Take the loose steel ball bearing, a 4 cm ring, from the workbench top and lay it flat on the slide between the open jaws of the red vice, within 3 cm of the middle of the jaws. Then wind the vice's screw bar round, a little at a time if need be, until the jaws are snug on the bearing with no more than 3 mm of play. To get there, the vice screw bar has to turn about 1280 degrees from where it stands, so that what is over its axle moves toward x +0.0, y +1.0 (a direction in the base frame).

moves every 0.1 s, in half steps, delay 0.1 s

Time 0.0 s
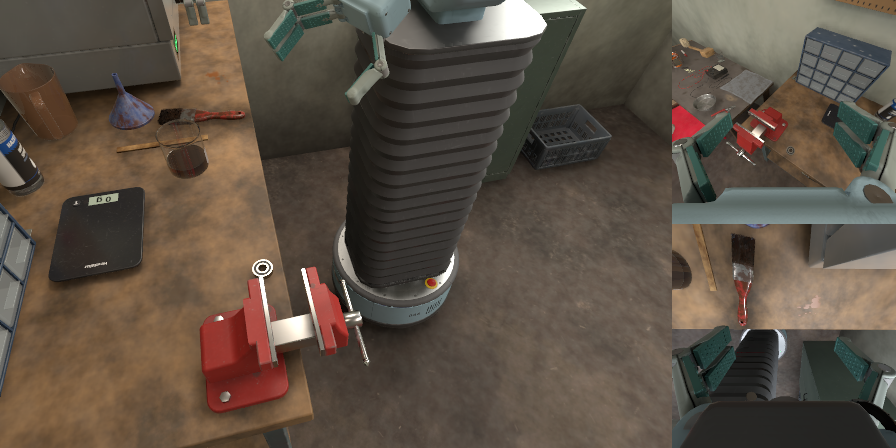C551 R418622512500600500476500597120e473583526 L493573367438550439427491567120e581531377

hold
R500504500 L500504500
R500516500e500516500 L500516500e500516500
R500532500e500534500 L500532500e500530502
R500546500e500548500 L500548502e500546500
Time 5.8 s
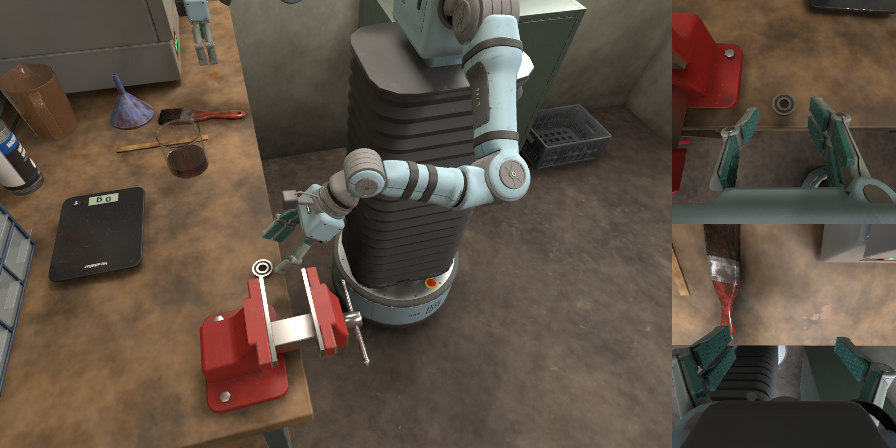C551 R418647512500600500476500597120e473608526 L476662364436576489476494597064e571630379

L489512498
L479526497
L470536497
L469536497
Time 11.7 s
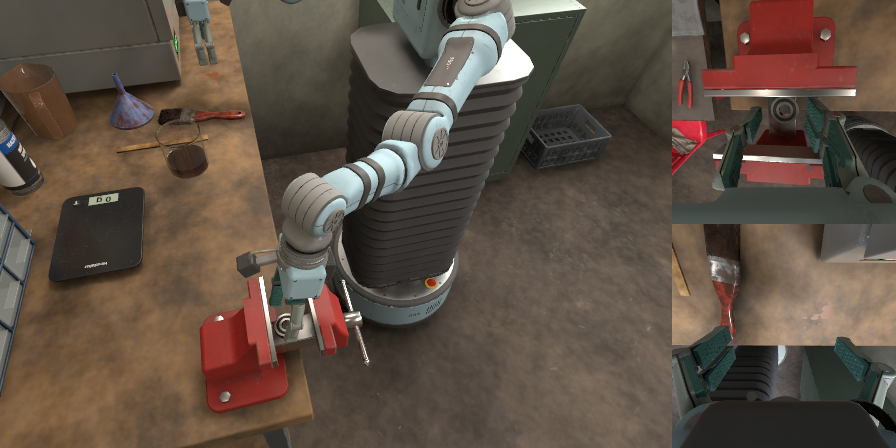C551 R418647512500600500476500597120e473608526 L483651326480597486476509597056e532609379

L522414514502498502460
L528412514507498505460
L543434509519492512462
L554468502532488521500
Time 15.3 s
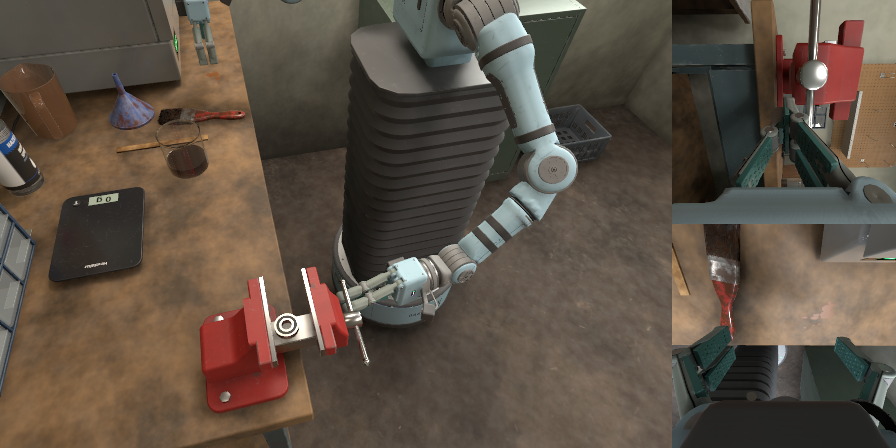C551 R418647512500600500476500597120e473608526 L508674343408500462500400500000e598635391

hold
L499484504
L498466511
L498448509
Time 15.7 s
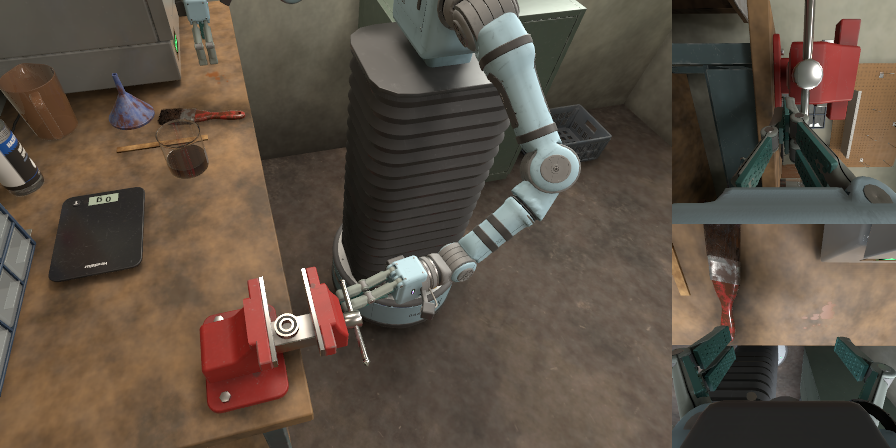C551 R418647512500600500476500597120e473608526 L508672344407500462500400500000e599634391

L500432498
L503416479
L509414457
L514436437
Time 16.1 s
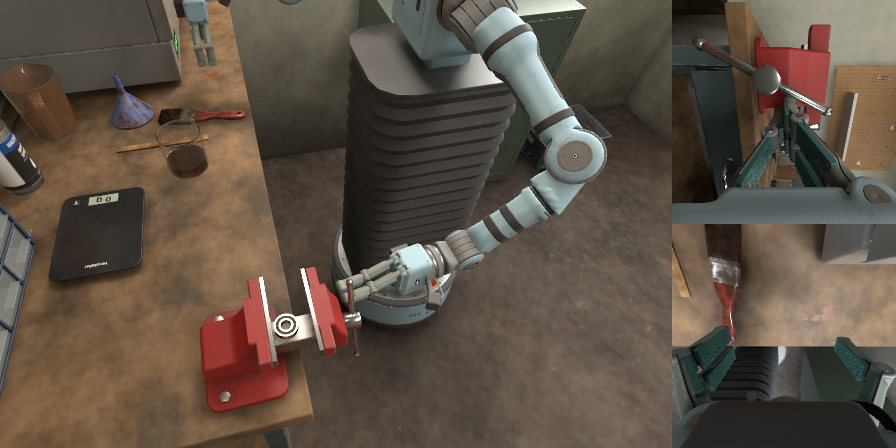C551 R418647512501600500476500597120e473608526 L508660341407502462499400498000e600618381

R503498503 L517468422
L518500410
L519532412498498502500
L519566430
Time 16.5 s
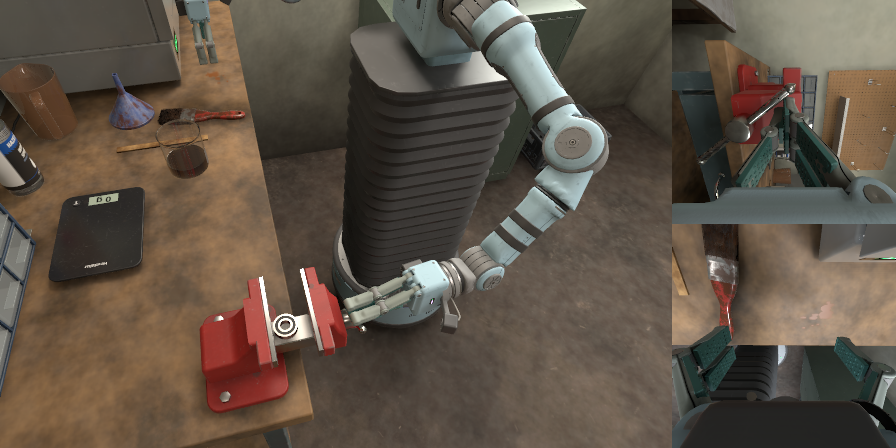C551 R418647513500600500476500597120e473608526 L511655326407500464500400501000e595610376

L516588455
L504600489
L492598520
L484586547503498495500
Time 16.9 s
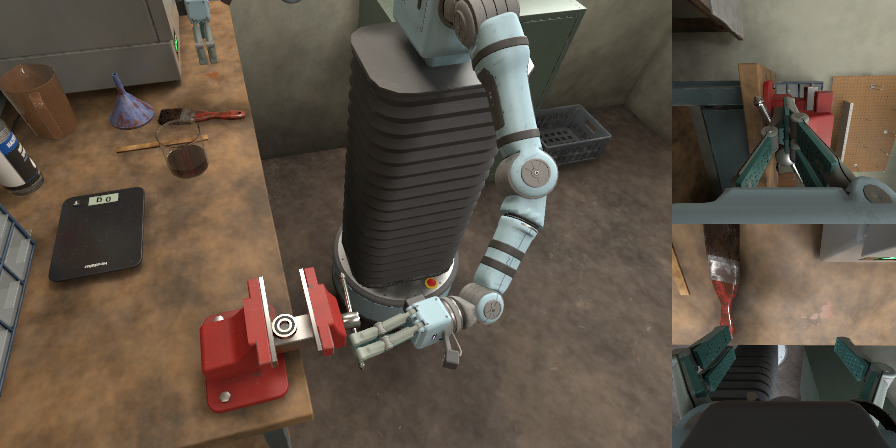C551 R418647513500600500476500597120e473608526 L513670320407498463502400501000e586633384

L481568568
L477526579
L475490590500500498500
L476454585
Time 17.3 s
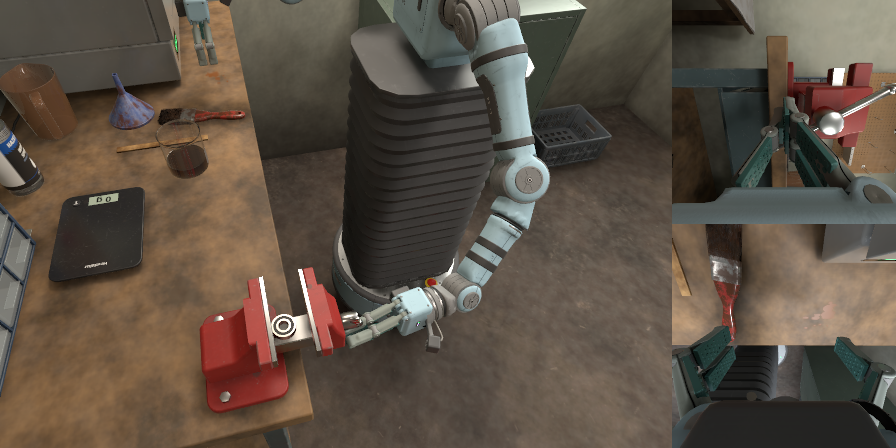C551 R418647512500600501476500597120e473608526 L509680332408500461501400499000e588640391

L481428570
L490410539
R500500500 L498408509
L504408474
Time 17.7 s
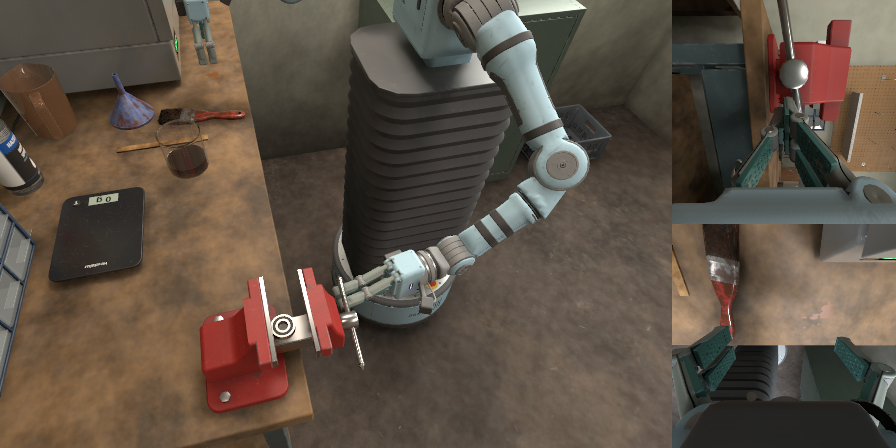C551 R418647512501600500476500597120e473608526 L506668343408503461498400498000e600629387

L510414453
L518444434
L519476420
L518512410497500503500
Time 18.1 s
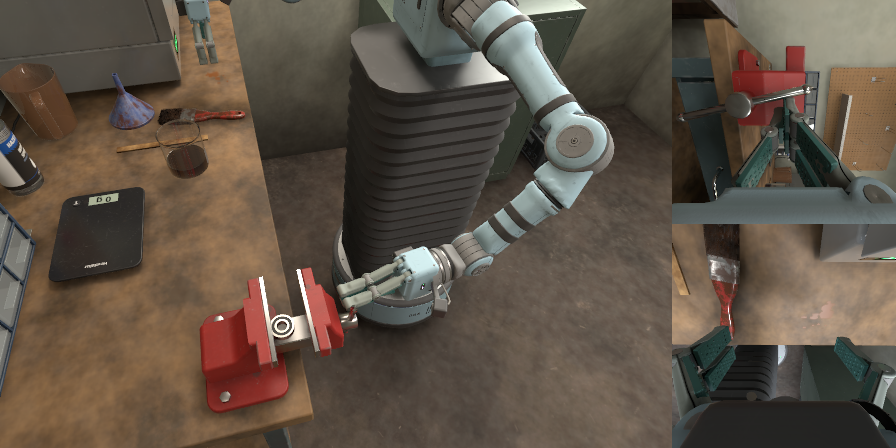C551 R418647513500600500476500597120e473608526 L508654333407501463499400500000e596608375

L519546414498498502500
L518576436
L512594464502494498500
L500600500
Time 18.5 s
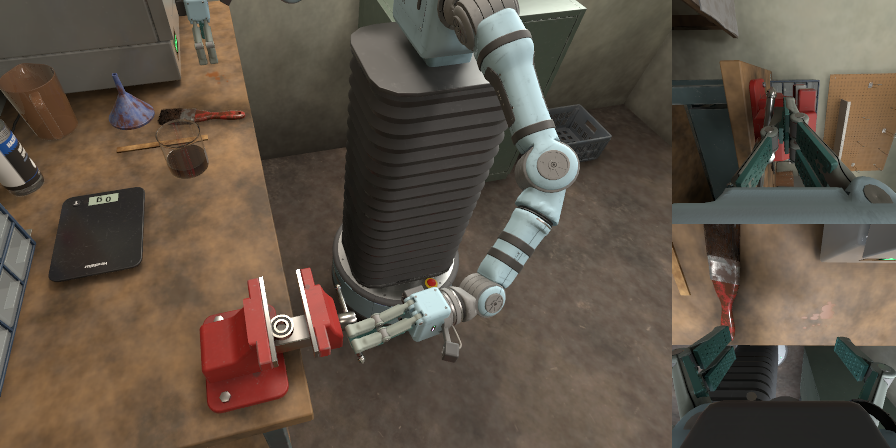C551 R418647512500600500475500597120e473608526 L512663319407498464502400501000e591626381

L490596529503496495500
L483578553
L478558575
L474514584
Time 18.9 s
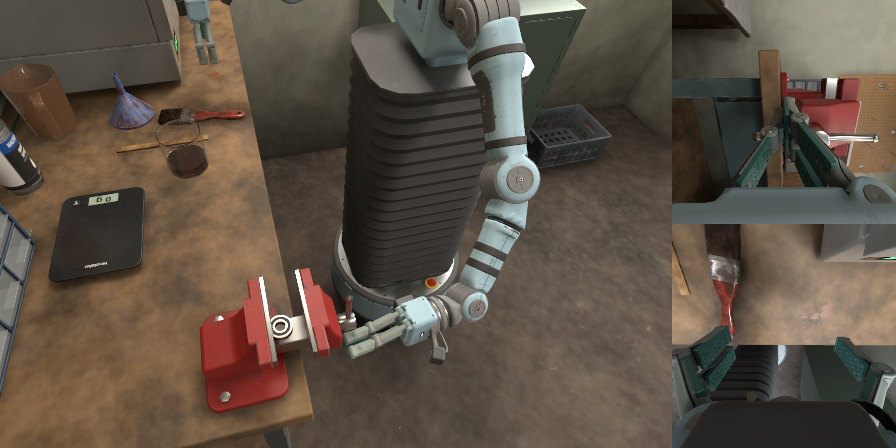C551 R418647512500600500475500597120e473608526 L510678326408499462501400500000e582640389

L473480590
L478446581
L485424561
L494410528498504502500
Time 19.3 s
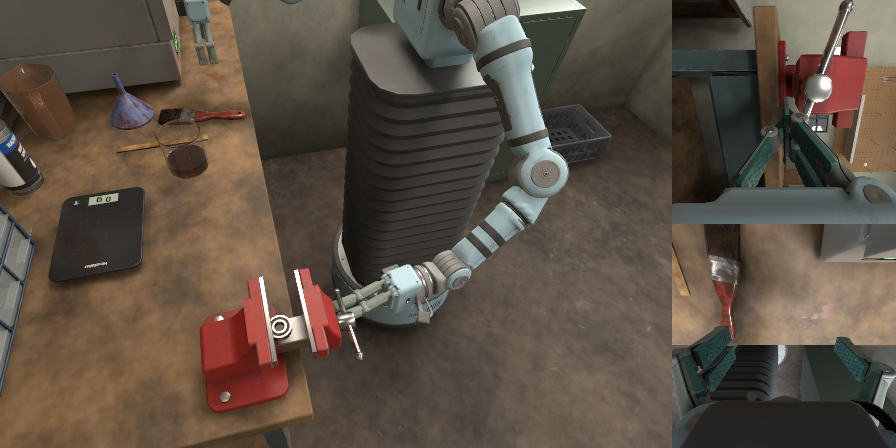C551 R418647512500600500476500597120e473608526 L505674341408501461499400500000e595637391

L501410496
L507408466
R506498507 L502526510498500500500
hold
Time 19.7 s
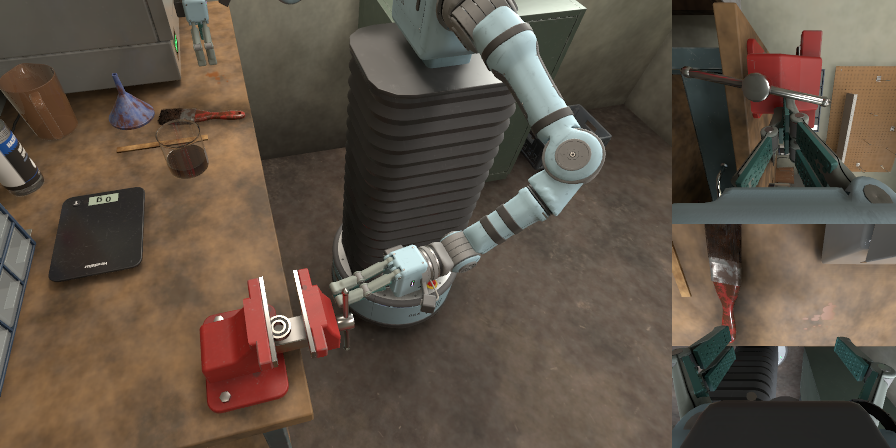C551 R418647512501600500476500597120e473608526 L505659339407502462498400499000e598616379

hold
hold
L497502497
R498500500 L498494498500500500500
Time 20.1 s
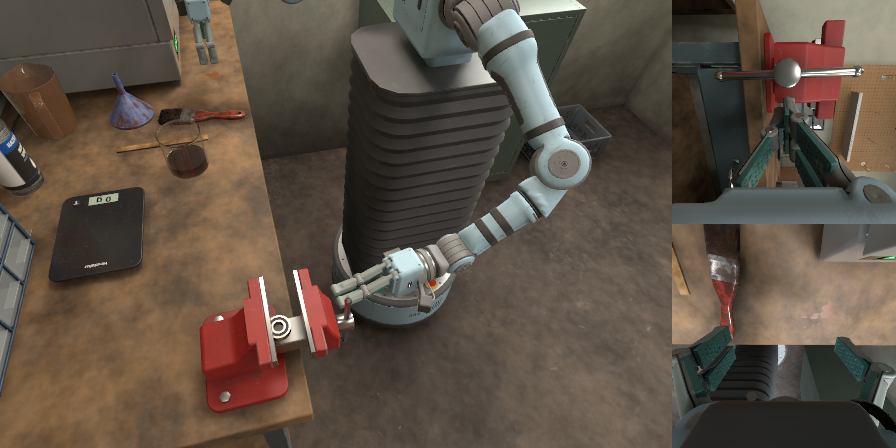C551 R418647512500600500475500597120e473609526 L505668343408503461498400499000e600628387

L498478502
L500464498498500502500
L500454490497502503500
L501456479
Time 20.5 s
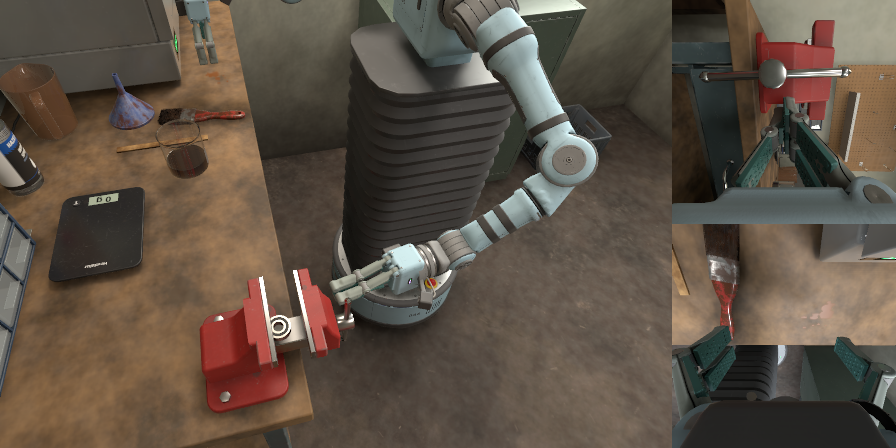C551 R418647513500600500476500597120e473608526 L505661342408502462498400499000e599620382

L502462475498502502500
L504470472
L504480474
L504486481
